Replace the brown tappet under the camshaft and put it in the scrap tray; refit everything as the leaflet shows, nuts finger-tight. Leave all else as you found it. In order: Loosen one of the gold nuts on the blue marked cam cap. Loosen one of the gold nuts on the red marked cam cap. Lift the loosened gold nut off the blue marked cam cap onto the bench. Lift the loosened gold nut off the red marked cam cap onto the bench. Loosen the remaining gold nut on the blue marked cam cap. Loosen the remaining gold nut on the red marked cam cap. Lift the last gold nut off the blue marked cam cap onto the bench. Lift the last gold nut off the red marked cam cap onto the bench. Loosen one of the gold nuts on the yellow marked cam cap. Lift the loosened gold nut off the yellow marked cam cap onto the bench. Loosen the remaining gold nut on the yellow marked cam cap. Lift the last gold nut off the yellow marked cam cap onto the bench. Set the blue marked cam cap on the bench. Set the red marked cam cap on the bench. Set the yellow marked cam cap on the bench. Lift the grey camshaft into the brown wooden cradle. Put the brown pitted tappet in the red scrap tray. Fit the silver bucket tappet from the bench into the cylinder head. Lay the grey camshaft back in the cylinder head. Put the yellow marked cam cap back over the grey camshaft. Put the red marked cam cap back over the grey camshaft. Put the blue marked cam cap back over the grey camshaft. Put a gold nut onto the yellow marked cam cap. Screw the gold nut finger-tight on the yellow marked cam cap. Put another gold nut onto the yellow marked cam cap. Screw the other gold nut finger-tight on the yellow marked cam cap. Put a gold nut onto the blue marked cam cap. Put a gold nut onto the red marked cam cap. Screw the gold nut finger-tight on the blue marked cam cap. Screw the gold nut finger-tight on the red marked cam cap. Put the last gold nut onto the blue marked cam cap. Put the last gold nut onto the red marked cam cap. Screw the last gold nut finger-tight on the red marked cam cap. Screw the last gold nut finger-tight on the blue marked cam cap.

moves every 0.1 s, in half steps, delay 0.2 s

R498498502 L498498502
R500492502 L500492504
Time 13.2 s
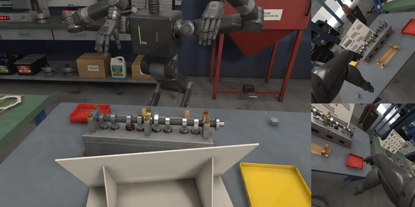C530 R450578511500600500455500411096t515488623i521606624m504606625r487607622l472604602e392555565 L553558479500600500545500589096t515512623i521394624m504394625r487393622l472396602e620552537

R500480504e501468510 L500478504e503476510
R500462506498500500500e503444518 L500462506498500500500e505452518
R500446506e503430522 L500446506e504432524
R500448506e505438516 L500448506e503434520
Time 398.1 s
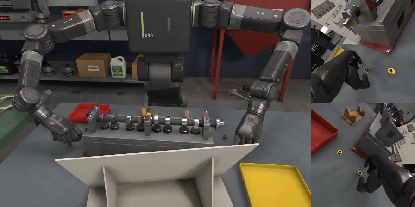C530 R415641420500600500599500487023t516521606i517573608m507543574r490540566l478539559e381557486 L578641408500600500561500580023t516480606i517426608m506457574r490460566l479461560e634547473

L500500500500540500500e498516498
L498496500500544500500e498528502
L498498502500546500500
L498498502498548500500e494534497
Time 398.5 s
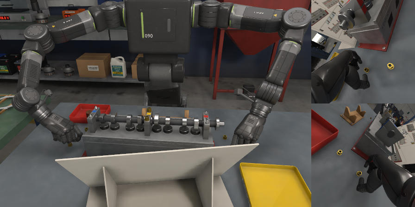C530 R415641420500600500599500487023t516521606i517573608m507543574r490540566l478539559e381557486 L578641407501600500576499565023t516480606i517426608m506457574r490460566l479461560e633546472

L498498500500560500500
L496498503500580500500
L496496501500582502500
L496498501500570502500
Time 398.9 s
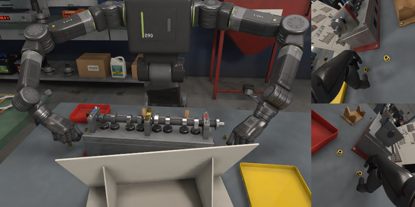C530 R415641420500600500599500487023t516521606i517573608m507543574r490540566l478539559e381557486 L578641407501600500593499536023t516480606i517426608m506457574r490460566l479461560e632553471

L498498500500544500500
hold
hold
L502498502500500500500
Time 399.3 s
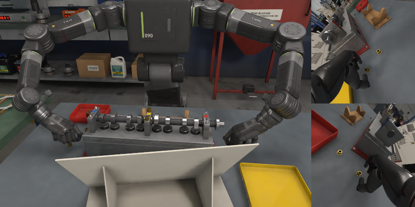C530 R415641420500600500599500487023t516521606i517573608m507543574r490540566l478539559e381557486 L577641407500600500599500490023t516480606i517426608m506457574r490460566l479461560e627557464

L502498502
R500500500t500503500i500496499 L500500502t500496500i500504500
R500508502500498500500t501505500i501495499 L500508502t500495500i500505500
R501518504i501495500 L501516504i500505500
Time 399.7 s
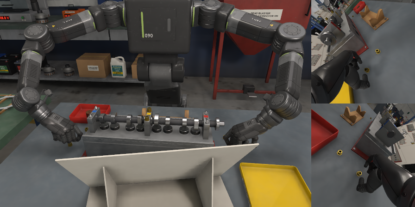C530 R415641420500600500599500487023t516521606i517573608m507543574r490540566l478539559e381557486 L577641407500600500599500488023t516480606i517426608m506457574r490460566l479461560e626557463

R501522504i501495500 L502522502t501497500i501505500
R500522502500500502500t500502500i500496500 L500520502i501505500e493504493
R500514502i500495500 L500516502i501505500
R500510502t500502500i500495500 L500508502t500498500i500505500
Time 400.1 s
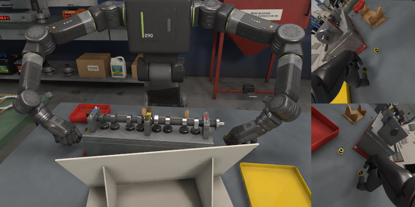C530 R415644420500600500599500488016t517525606i517569607m507543574r490540566l478539559e382558485 L577644408500600500599500488016t517475607i517431608m506457574r490460566l479461560e626559463

Rt501503500 Lt500497500i500505500
Rt501504500i501495500 Lt500496500i500505500
Rt500504500i500495500 L500498502t500496500i501505500
Rt500504500i501495500 Lt500496500i501505500
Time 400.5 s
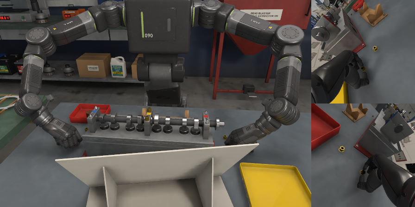C530 R415647420500600501599501488010t517528606i518562608m507543574r490540566l478539559e383560484 L577647407500600500599500488010t517472607i518438608m506457574r490460566l479461560e625559462

Rt500503500i501495500 Lt500496500i501505500
Rt500501500i500499500 Lt500496500i500503500
Rt500501499i500498499r500500499 Lt500499498i500502498
Rt501505497i501495497m500500497r500500497l501500498 Lt501496497i501505496m500500497r500500498l500500498
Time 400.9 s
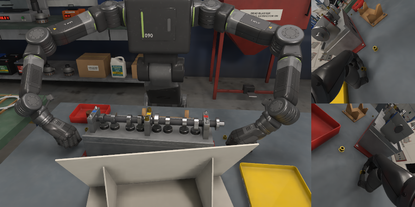C530 R415647420500600500599501488003t517532607i519557608m507543574r490540566l478539559e382560484 L577647407500600500599500488003t517468607i519443609m506457574r490460566l479461560e625559462

Rt501507497i501493496 Lt501494496i501508495r500500497l501500497
R500496502t501506497m500500497r500500497l501501497 L498492502i501507496m500500497
R500484502t500507497i501491496m500500497r500500497 L498470502500498500500t501493497i502509496m500500497r500500497l501499497
R500470502500498500500m500500497l501500498 L498438500500494500500t500493497m500500497r500500497
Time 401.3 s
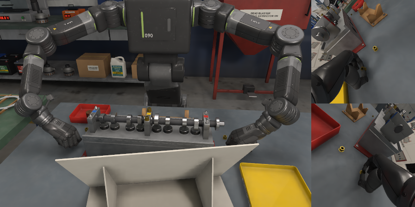C530 R415647420500600500599501488002t518533606i519557608m507543572r490540564l479539558e382560484 L577647407500600500599500488002t518467606i518443608m506456572r490460564l479461558e625559462

R506454501500488500500m500500497r500500497l500500498 L494404499500482500500i502509495m500500497l501500498
R514444498500474500500i502491495m500500497l500500498 L490380497500470500500m500500497r500500497l500500498
R523432493500456500500 L486368498500462500500
R531426492500442500500m500500497r500501497l500501498e522472455 L486372498500460500500m500500497r500499497l500500498e530448540
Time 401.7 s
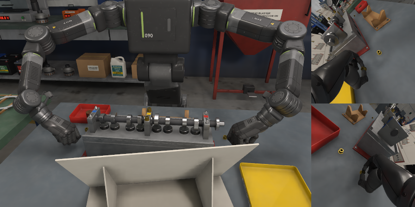C530 R416642420499600501600501491002t518533607i518557609m507543568r490540561l479540555e382557485 L577636407500600500600500493002t518467607i519443609m506456569r490460561l479460555e628554465

R535422489500436500500e529468448 L483388496500456500500
R535422489500434500500e533468447 L481410497500450500500m500500497l500499498
R535426491502432500500m500501498r500501498l500501498e539472446 L477440495500438502500m500499498r499499498
R533434491502434500500e543474446 L473464496500426502500
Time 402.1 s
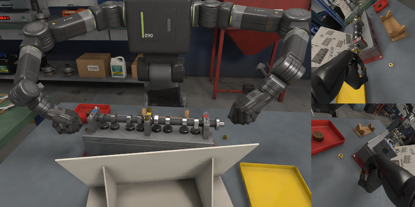C530 R421628418500600500597501526002t518533606i519557609m507543565r490541558l478541553e385552478 L574612406501600500598499520002t518467607i519443609m507456565r491459558l479460553e634545473

R529448494502442500500 L473484496502424500500
R525462494500448500500m500501499r499502499 L471490496500426500500m500499499r500498499l500499499
R524472495500452500500 L471494496500426500500
R523472493500452502500 L471494494500424500500
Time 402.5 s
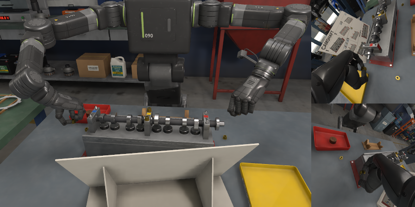C530 R428615416500600500576500565002t518533606i519557609m507544563r490542556l478542551e393547468 L569604405501600500579499562002t518467607i519443609m506455563r490459556l478459552e637541478

R524472495500450502500 L471494494500420500500
R525472494500448500500e541482464 L467494492498416500500
R527470492500442500500e544478468 L465492493498406500500
R531468492500436500500e550474465 L460492491498396500500
